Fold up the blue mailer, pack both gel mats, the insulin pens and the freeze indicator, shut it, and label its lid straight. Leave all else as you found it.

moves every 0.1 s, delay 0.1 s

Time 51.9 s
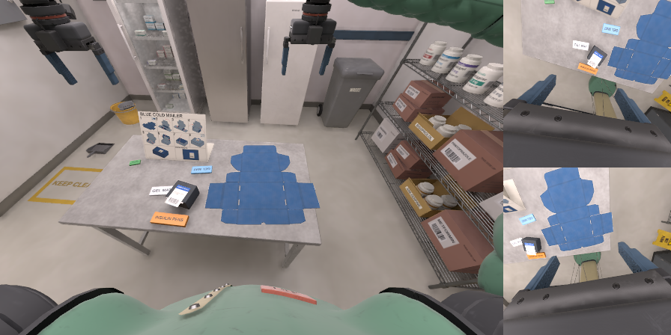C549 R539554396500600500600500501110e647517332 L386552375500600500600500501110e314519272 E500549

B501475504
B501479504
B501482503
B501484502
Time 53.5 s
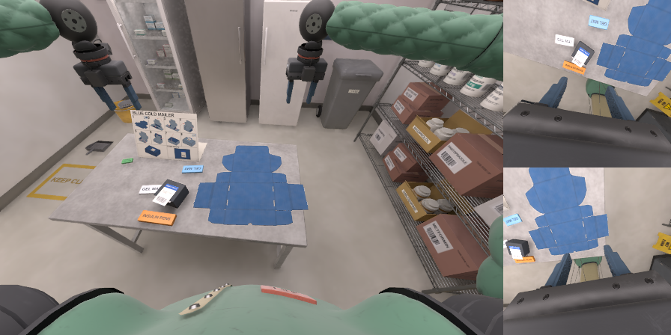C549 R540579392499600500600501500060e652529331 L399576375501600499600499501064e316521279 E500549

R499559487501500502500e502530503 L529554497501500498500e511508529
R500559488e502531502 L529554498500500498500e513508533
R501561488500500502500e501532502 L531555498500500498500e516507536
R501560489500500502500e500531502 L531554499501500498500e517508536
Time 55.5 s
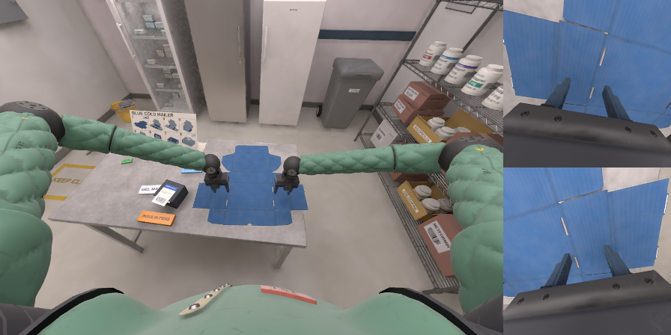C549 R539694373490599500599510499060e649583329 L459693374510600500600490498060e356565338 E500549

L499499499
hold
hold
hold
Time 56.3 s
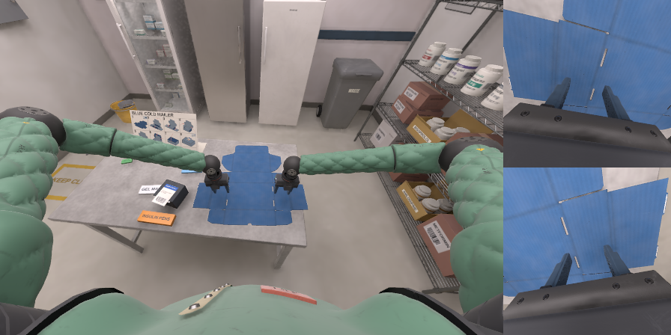C549 R539694373490599500599510499060e650583330 L459694374510600500599490498060e355567338 E500549

R500497498 L500498498
hold
hold
R498509500 L498508500
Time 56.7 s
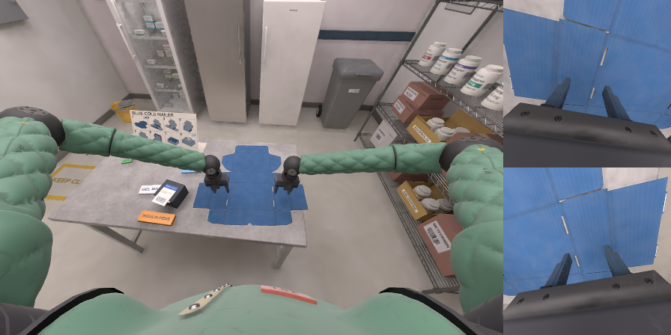C549 R539693373490599500599510499060e650583330 L459693374510600500599490498060e355567338 E500549

R496518501 L496517501e506512503
R496518501 L496518501e507511504
R498512500 L498513501e507509504
R500510498 L500510498e507508504
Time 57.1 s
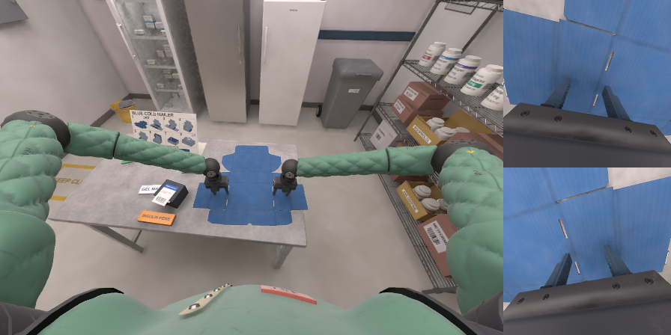C549 R538700373490599500599510499060e648586331 L458700375510599500599490498060e356570338 E500549

R500508498 L500508498
R500505498 L500505499
R500502499 L500502499
L500502499500500499500
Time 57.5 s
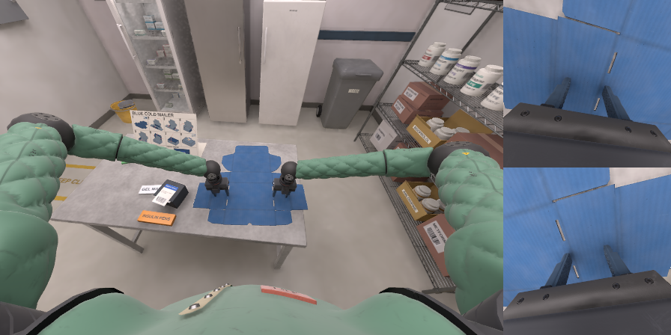C549 R538703374490600500600510499060e647588331 L457703375510600500600490498060e357572339 E500549

hold
hold
R500503500 L499503499
R499504500500501501500 L499504500
R499504496501503501500 L499504504500502499500
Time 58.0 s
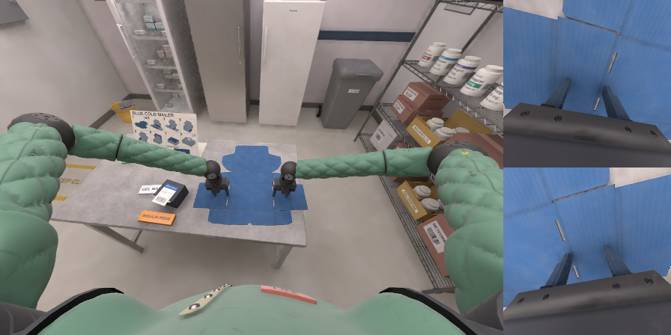C549 R538703374491600500600509499060e646589332 L457703375510600500600490498060e357572339 E500549

R499504492501506501500 L499504508500506499500
R499504488499507502500 L500504512500508499500
R498504486499507502500 L501504512501508499500
R499503489499505501500 L501503508501505498500
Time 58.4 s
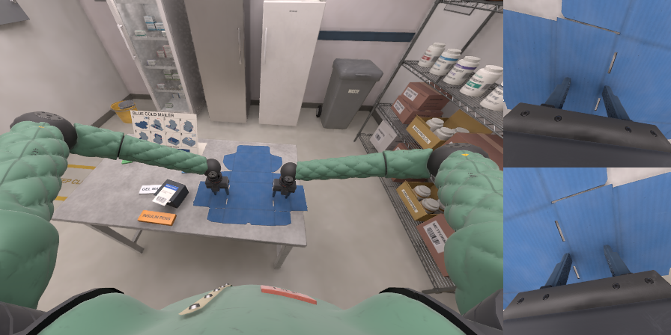C549 R537703373491600502599509493060e647590331 L457703378509600498599491493060e359571341 E500549

R499502492 L501502503
R499498495 L500498501
R499493493499501502500 L499493497
R499486478e507495496 L496486480e491493493
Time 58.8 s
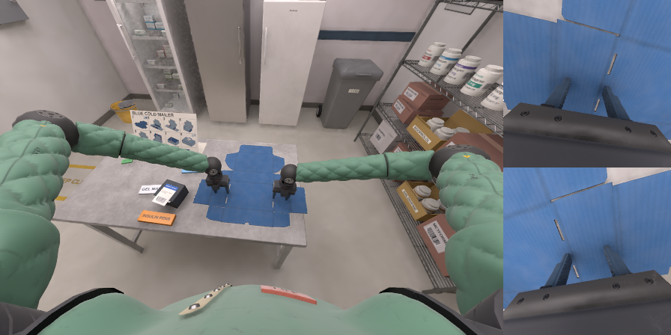C549 R537702370491600502599509489060e648590330 L457702379509600498599491489060e359571341 E500549

R500482461e511494491 L491482462e481494487
R504487451e514498486 L485487453e470509475
R509497449e515504483 L480496453e469516470
R508507452e511509485 L480507455e478514476
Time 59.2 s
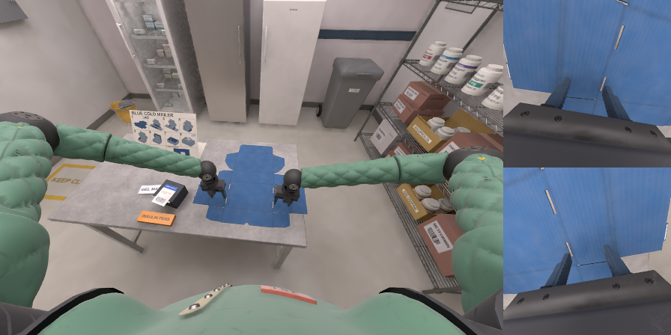C549 R538697355490599502599511488060e654588324 L453697365510599499599490488060e349570332 E500549

R504513459e506511489 L485513461e486511484
R502510477 L492511477
R501503492 L497504492
hold
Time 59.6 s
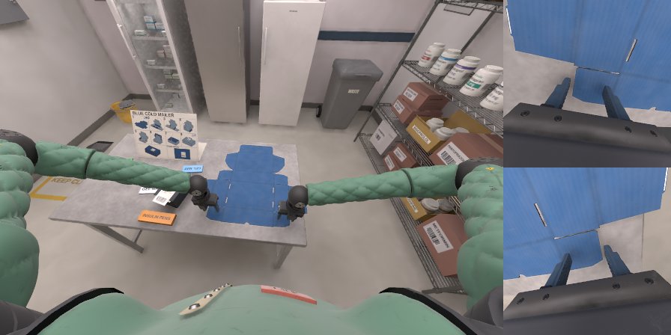C549 R541701340490599502599510488060e658592319 L447701351511599499599489488060e341574325 E500549

hold
hold
R500499498
hold
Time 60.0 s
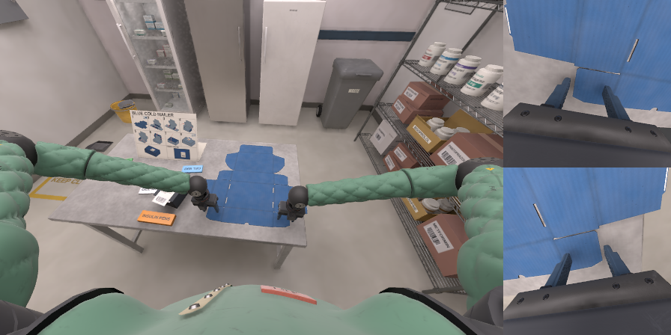C549 R541701339490599501599510488060e658591318 L447701350510599499599490488060e341574324 E500549

R500500499
R500500499
hold
hold
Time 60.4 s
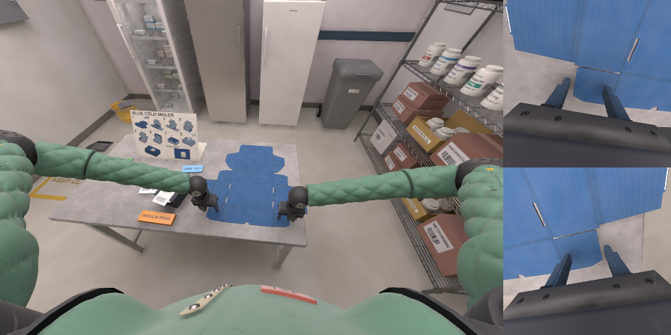C549 R541701339490599501599510488060e658592318 L447701350510599499599489488060e341574324 E500549

R501504501500498500500 L501503498500499500500
R501507503 L502507497500498500500
R496505503500499500500 L506506497
R491501501 L509501498
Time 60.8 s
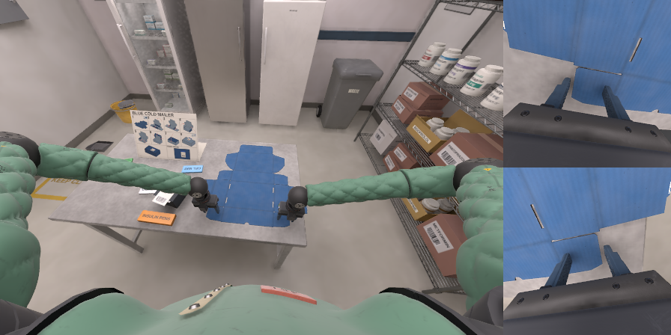C549 R541703340490599501599510490061e658592319 L448703350510599499599490490060e342576324 E500549

R492500501 L507499498
R496498500 L504497499
R496495500 L504495499
R496492499501499503500 L504492498500500497500
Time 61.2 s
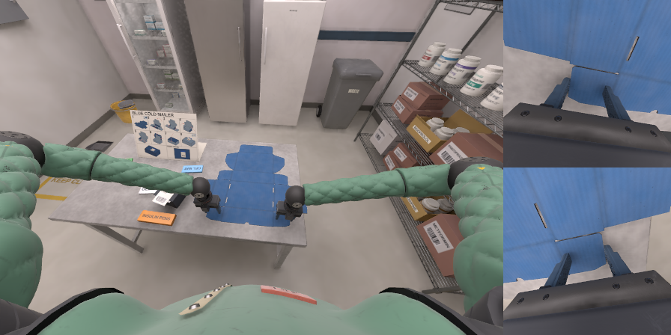C549 R539703341491600501599509490062e656593321 L449703350509600499599491490062e343577326 E500549

R495490499501499505500 L504490498500500495500
R495488499501500507500 L505488498500500493500e494495495
R495487499501500510500 L506486498500500490500e492495492
R495485499502500513500 L506485498499500488500e488495488
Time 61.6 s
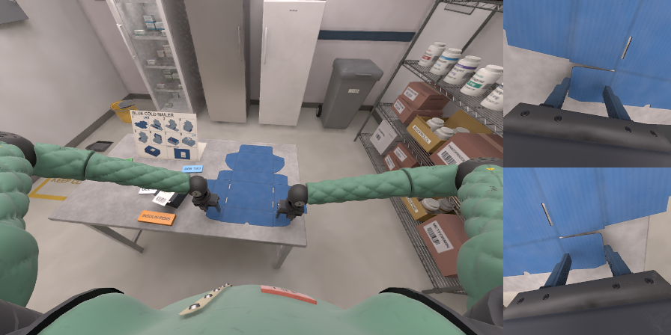C549 R539699341485599501598515490062e658592318 L449699350515599499598485490062e341575323 E500549

R493481500502500515500 L508482497498500485500e486495485
R490478500502500517500 L510478498498500483500
R488479500502500514500 L512479498499500486500
R488484500501500509500 L511484498500500491500
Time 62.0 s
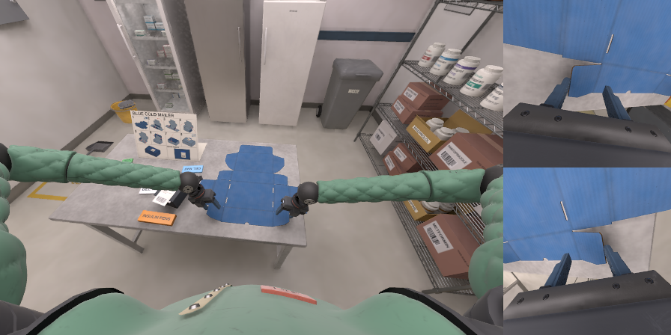C549 R537691341466594504594534491061e666588311 L451691350534594497594466491061e334572316 E500549

R501495498500500499500 L499495499500501501500
R515508497499500489500e493498511 L485507500501501511500
R516520497498500484500e484503521 L484519501502500516500e517502520
R509526498498500483500e476510527 L491526500502499517500e525508528
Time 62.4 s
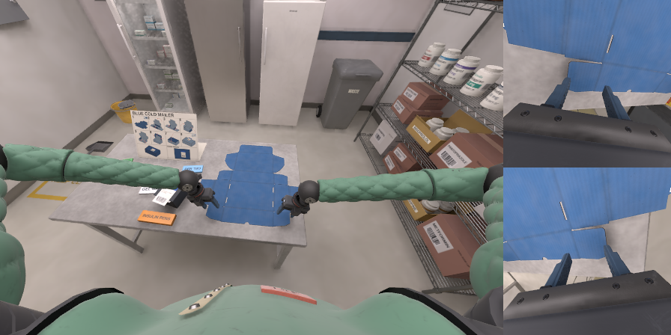C549 R540691341474596503596526491060e666587311 L449691350526596497596474490060e333570316 E500549

R504518499499500489500e482509519 L497518500502500511500
R501506499e492503509 L499506499
hold
hold
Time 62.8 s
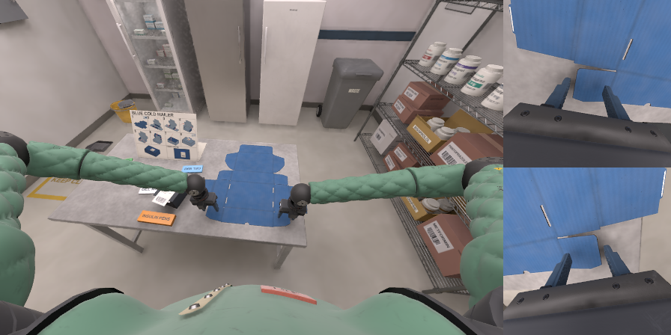C549 R541698340486599501599514490060e660590316 L447698349514599499599486490060e339573321 E500549

hold
hold
R500499501 L501500501
R500499502
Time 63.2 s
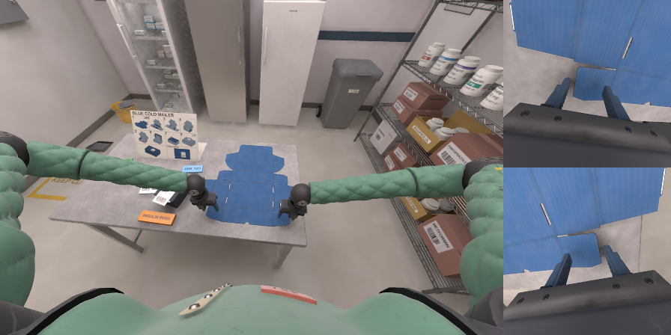C549 R541698341486599501599514490060e660590317 L447698350514599499599486490060e339573322 E500549

L501500499
hold
hold
hold
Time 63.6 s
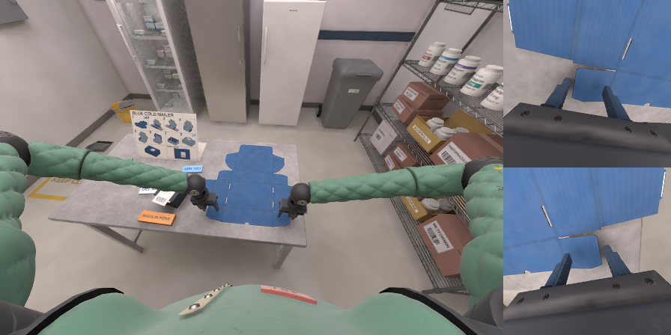C549 R541698341486599501599514490060e660589317 L448698350514599499599486490060e339573322 E500549

R497502500 L504501499
R493503502500499501500 L509502499499499499500
R488491502501499507500 L515491498499499493500
R483477502502500513500 L519477497499500487500
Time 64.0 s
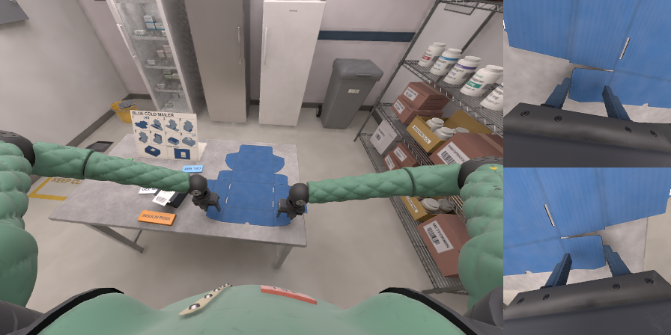C549 R539699342485599501598515491062e659590318 L450699350515599498598485491062e341574324 E500549

R473468502502500517500 L528468495499500483500e493494493
R464470502502499518500 L536471495499500482500
R457481504502500518500e495507505 L543482495498501482500
R457489505502500516500e489512509 L543489497498500483500
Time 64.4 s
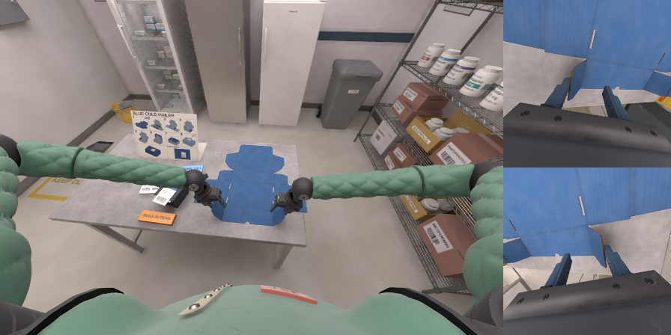C549 R528687344464593503593536491061e662589316 L461687350536593497593464492060e337572321 E500549

R458502504502500515500e484520509 L542502496499500485500
R463516502501500513500e482526508 L537515494499500487500
R474524500501500510500e484525505 L527523494500500491500
R486525499501500506500 L515525496500500494500
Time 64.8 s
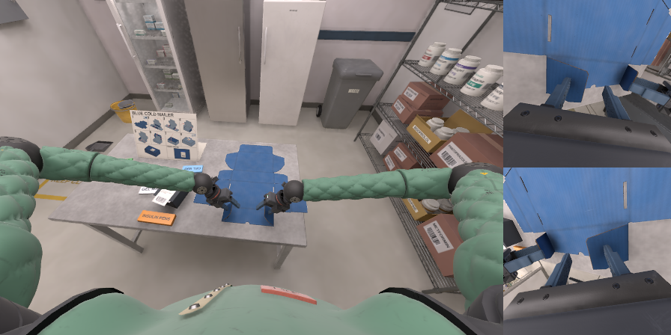C549 R511690344446584504584554492060e657596318 L478690347554584495584446492060e342579323 E500549

R495518498501500503500 L506519498
R499509498 L500510498
R503493498500500498500 L497492499500500501500
R507481499500500496500 L493480499500500504500
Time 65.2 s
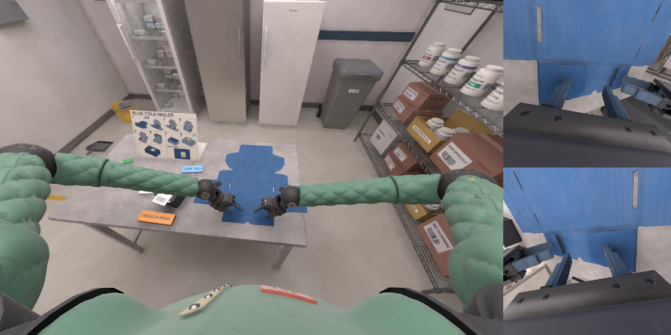C549 R509696344443582505582557493060e654602318 L480696347557582495582443492060e345586324 E500549

R514474498499500493500 L486474500501500508500e495478502
R521477496499500490500 L479477501502500511500e495476502
R529485496499500486500 L471485501502500514500e497479502
R534494499498500483500 L468494505501500516500e500481505
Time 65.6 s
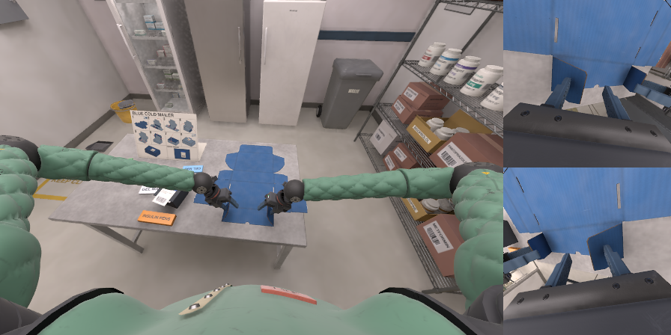C549 R516687344454589504588546492060e657595318 L473687348546589496589454491060e341578323 E500549

R526501517498500487500 L478501522501500513500e510486514
R516505537499500492500e488487518 L491505540500500508500e520493523
R514508547499500494500e486490519 L495508548500500506500e523496524
R516507546500500494500e488492516 L494507548501500506500
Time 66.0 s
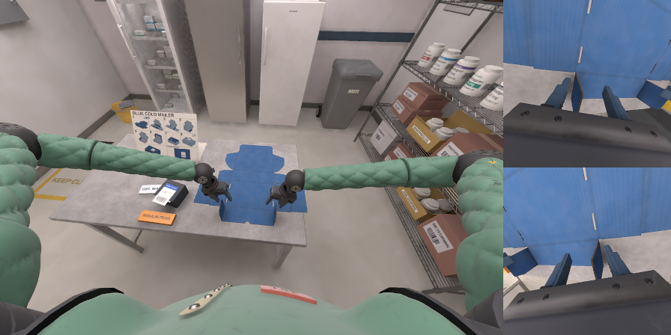C549 R526688355470595503595530491060e656588323 L465688361530595497595470491060e344572328 E500549

R518507543500500494500e488493515 L492507546501500506500
R520506542500500494500e488494514 L489506545501500505500
R520506541500500495500e488496513 L488505544501500505500
R520507543500500495500e486498514 L489506546501500506500
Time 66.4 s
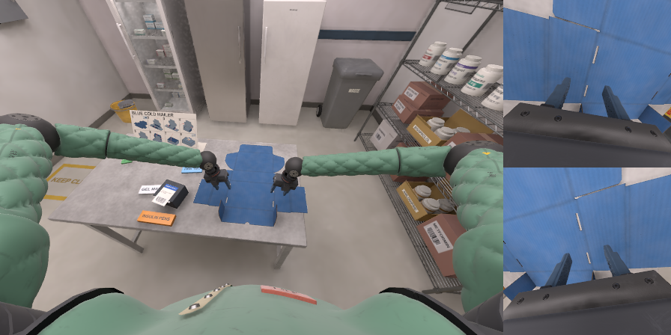C549 R534692373478598502597522491060e652584327 L460692380522597497597477491060e351570334 E500549

R520508544500500494500e484500515 L489508547501500506500
R521510543500500494500e482501516 L489510546501500505500
R520516541500500494500 L488516543501500505500
R517519535500500495500 L489519537501500505500
